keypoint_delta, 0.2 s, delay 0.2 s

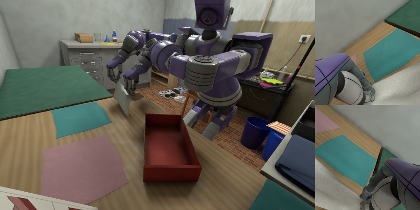R -218 278 803, -1 100 0, -79 0 -62, 0, tips 15 36 124, 21 49 125, 4 51 125, -12 47 122. L -101 274 644, -2 100 -1, 80 2 60, 0, tips 16 -42 124, 22 -51 125, 4 -51 126, -13 -47 122. Base. Camera 406, 4 46 89, 100 -8 0

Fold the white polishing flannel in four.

R481497477499500500499500500t502517494i498491496m500496497r500500500 L480497476500500501500500501t501484494i499509496m501507497r500499500 B500500500
